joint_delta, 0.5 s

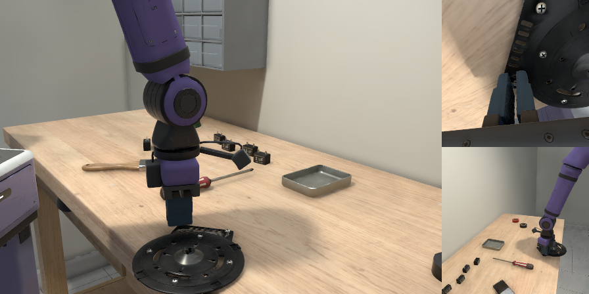R joints -11 40 10 123 -22 18 20, 694 97 32, 1 0 -100, 35 -94 0, 7. Camera 836 -494 331, -12 95 -29, 99 13 1

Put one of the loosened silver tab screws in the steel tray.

R518465521503513534487499
